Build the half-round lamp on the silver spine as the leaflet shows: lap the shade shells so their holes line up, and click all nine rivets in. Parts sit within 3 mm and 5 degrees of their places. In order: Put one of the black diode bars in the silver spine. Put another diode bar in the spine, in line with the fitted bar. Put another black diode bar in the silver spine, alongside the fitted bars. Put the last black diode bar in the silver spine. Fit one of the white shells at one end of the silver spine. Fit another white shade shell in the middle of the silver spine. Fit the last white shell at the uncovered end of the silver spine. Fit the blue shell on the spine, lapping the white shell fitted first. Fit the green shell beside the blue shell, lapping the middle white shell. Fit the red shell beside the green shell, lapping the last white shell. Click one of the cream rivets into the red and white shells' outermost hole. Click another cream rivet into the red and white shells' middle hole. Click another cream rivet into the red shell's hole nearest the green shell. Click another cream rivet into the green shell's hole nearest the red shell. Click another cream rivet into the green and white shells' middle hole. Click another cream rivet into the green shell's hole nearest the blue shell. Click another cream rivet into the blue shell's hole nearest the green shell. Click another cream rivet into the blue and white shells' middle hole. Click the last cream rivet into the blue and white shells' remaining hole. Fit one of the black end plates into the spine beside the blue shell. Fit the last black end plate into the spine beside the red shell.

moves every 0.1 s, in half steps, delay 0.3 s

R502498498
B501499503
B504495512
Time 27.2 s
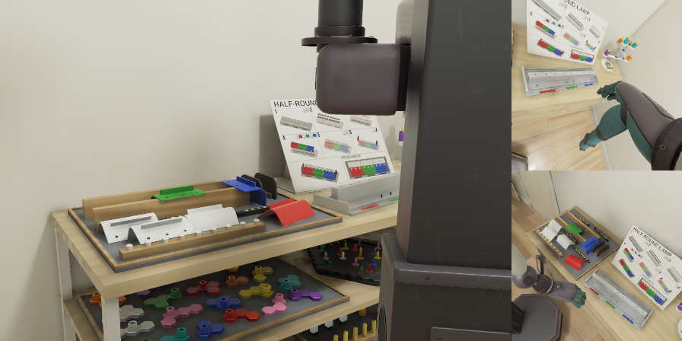C513 R607519514500600500514500599096t515488623i521606624m504606625r487607622l472604602e575389459

R500500498 B509490525
B513486537
B517482547
B520478556
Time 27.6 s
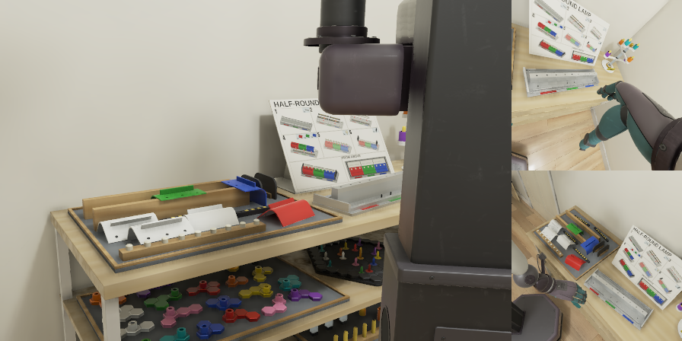C513 R605518516500600500512500599096t515488623i521606624m504606625r487607622l472604602e575389460

B523476564
B525474570
B527473574
B527472576
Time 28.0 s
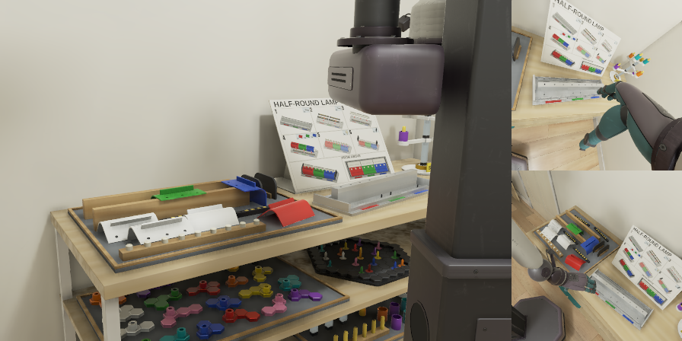C513 R595518529500600500493500600096t515488623i521606624m504606625r487607622l472604602e576389470

B527472575
B527473573
B525474569
B522477563
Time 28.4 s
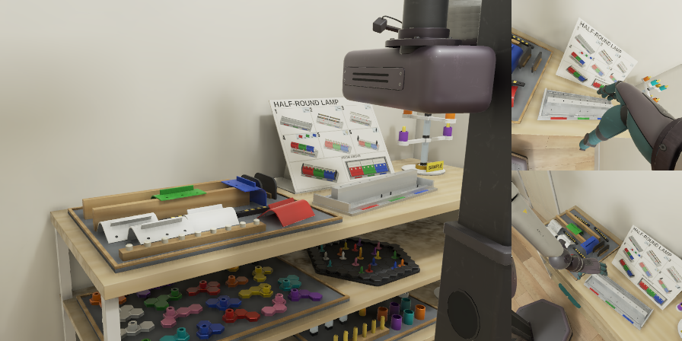C513 R581519542500600500474500596096t515488623i521606624m504606625r487607622l472604602e574389478

B519480555
B516483546
B512486535
R502498498 B508491523
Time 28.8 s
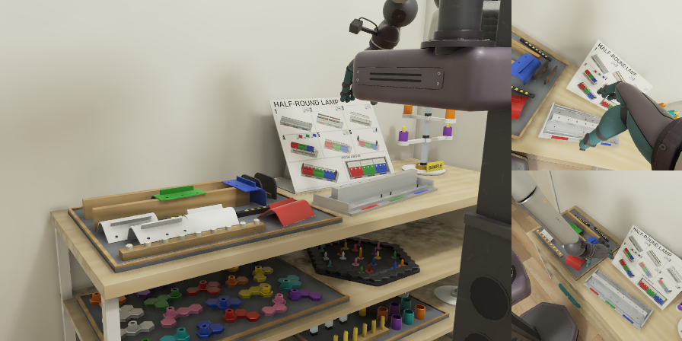C513 R564519552500600500454500589096t515488623i521606624m504606625r487607622l472604602e571389488

B504496511
hold
hold
hold
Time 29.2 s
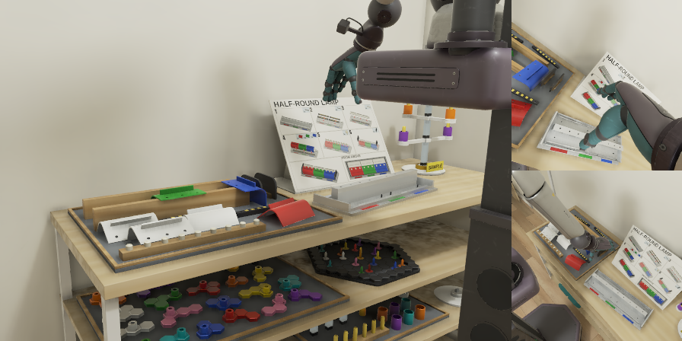C513 R556519556500600500446500584096t515488623i521606624m504606625r487607622l472604602e568389493

hold
hold
R502506500e500506500
R502518498e500520500
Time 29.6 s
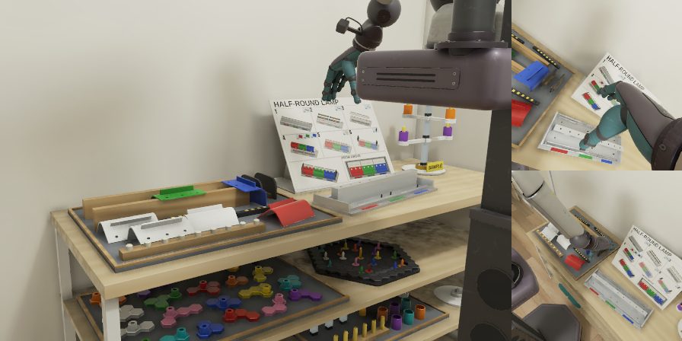C513 R556518555500600500446500584096t515488623i521606624m504606625r487607622l472604602e568389493

R502538498e498538502
R502556498e495554507
R502564498e493562509
R502562498e495560505
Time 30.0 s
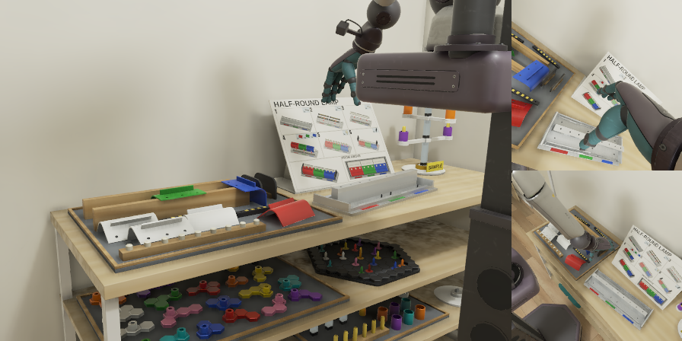C513 R556521555500600500446500584096t515488623i521606624m504606625r487607622l472604602e567392494

R502560498e496558503
R502554498e500556500
R502544500e507550491
R502526500e510532488
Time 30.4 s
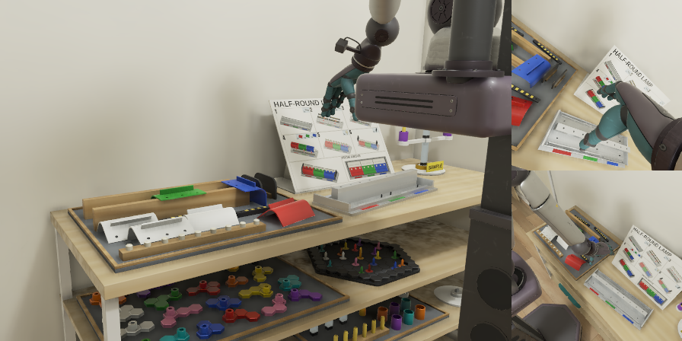C513 R556530555500600500446500584096t515488623i521606624m504606625r487607622l472604602e567399495

hold
hold
hold
hold
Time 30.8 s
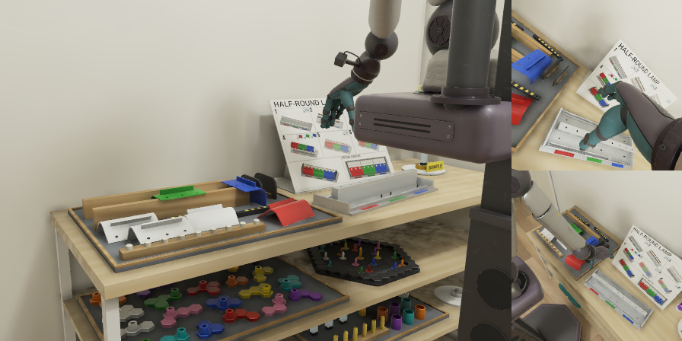C513 R556537555500600500446500584096t515488623i521606624m504606625r487607622l472604602e567407494

hold
Ri501500500r500492501l500499501
Ri502500500m501500500r500462496l502480507
Rm502500500r502437471l505448498
Ri502500500m502500500r502446450l507438471
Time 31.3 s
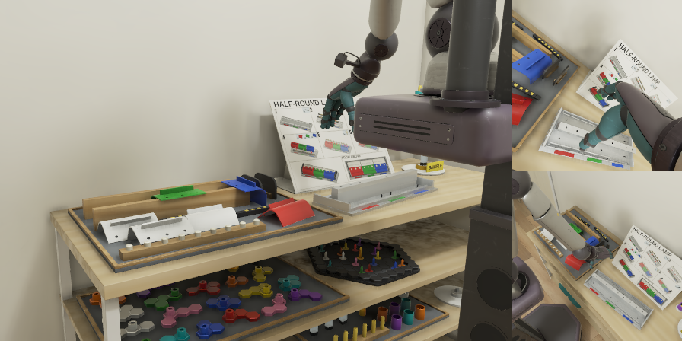C513 R556537555500600500446500584096t515488623i521606624m504606625r487606622l472604602e568408493

Rr502473451l505458452
Rr501495473l502486464
Rl500500482
Rr500501497
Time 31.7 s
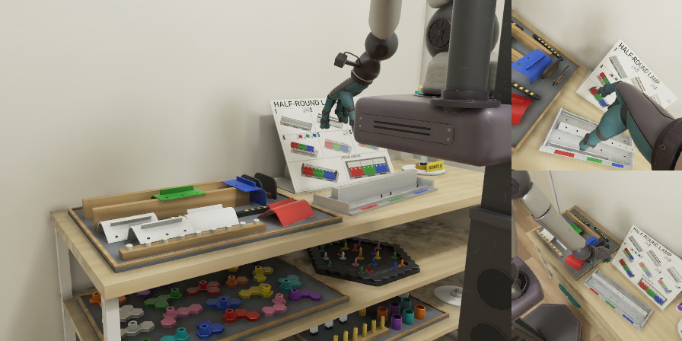C513 R556537555500600500446500584096t515488623i524605624m506606625r489541584l478543589e568408493

R488498502t500511501i500485501m500488500r500501498l501501496
R463498510500502500500t500512501
R431500522t500513501i500487500m500488500
R400500533498504498500t500512500i500490500m500488500
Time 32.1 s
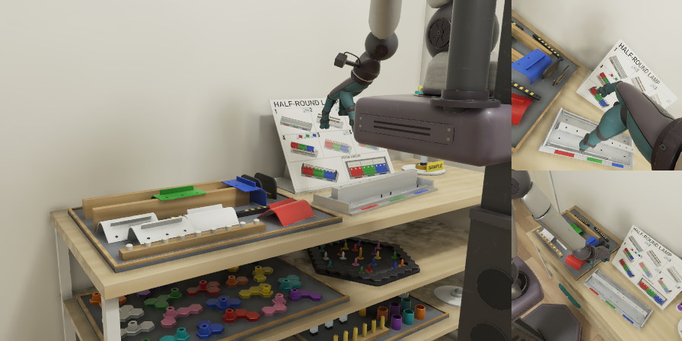C513 R556537555500600500446500584096t515488623i524605625m506606625r490540567l478539561e568408493

R377500541t500513500i500488500m500488500
R363498543498506498500t500512500i500488500m500488500
R357498544t500511500i500488500m500488500
R355498544498506500500t500510500i500488500m500488500
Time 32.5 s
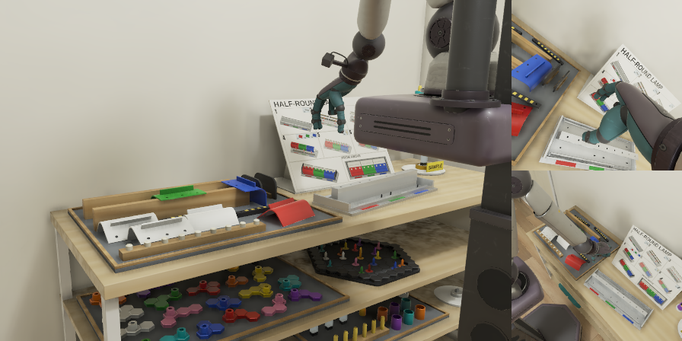C513 R544537559501600499447501585067t515505624i524586626m506589625r490540566l479539559e564410495

R356496546498506500500t500509500i500488500m500488500
R356494548498506500500t500509500i500494500m500489500
R356494548498506500500t500509500i500496500m500495500e492560574
R356496546498506500500t500504500m500496500e471568568
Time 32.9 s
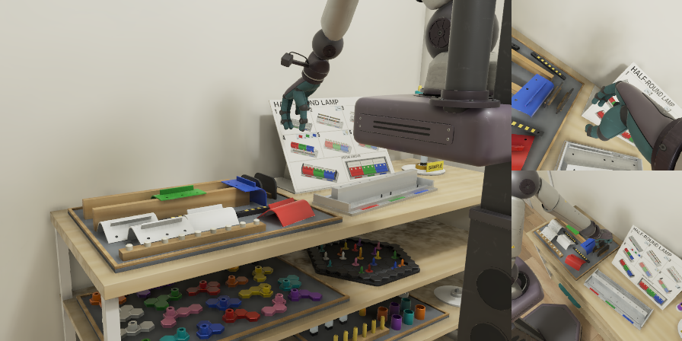C513 R524538566502600498449503586042t515517624i524572626m506575625r490540566l479539559e562413500

R357504544498506500500t500504500e453576560
R363514543t501509498i499495499m500494498r500500499e440584553
R384540535500504500500t500502500i500500499m500499500r500499500e432588544
R417572526500504500500i500501500m500501500r500500501e431588534
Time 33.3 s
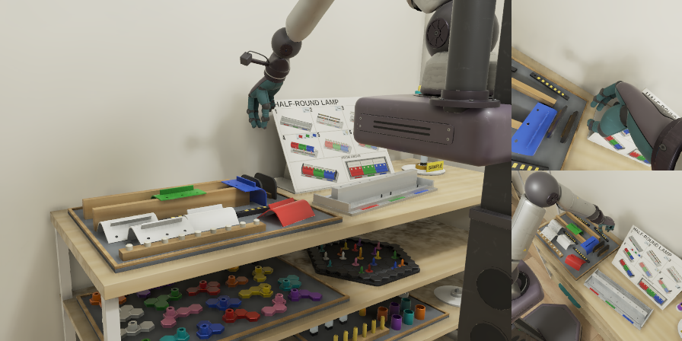C513 R498537575503600496453505588023t515527625i524564626m506565626r490540566l479539559e561425514

R452598514r500500501
R479614508
R494620503
R500622500
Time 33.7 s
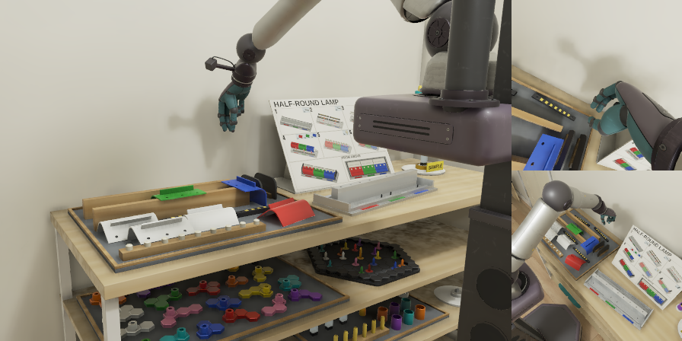C513 R480545580503600495455506589019t515530624i524564625m506564625r490540566l479539559e550439521

R502614498
R502600498
R504576499
R504544499
